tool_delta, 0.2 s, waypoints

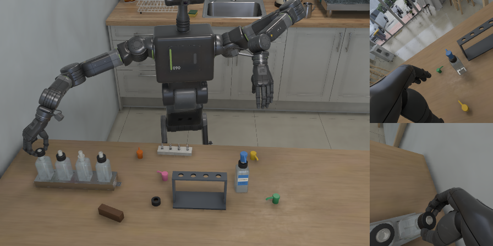R -617 972 1207, 0 100 2, -74 1 -67, 30, tips 16 22 124, 24 68 125, 7 67 125, -10 43 56, -22 42 51. L 279 827 1346, 0 100 0, -7 0 100, 96, tips 15 12 123, 21 -106 124, 4 -106 125, -13 -107 122, -28 -104 102. Base. Camera 2014, -1 57 82, 100 2 0

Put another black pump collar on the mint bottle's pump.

R501500502500503456485t501517496i499491498m499492497r500500500l501499501 L500500500500500500500 B500500500
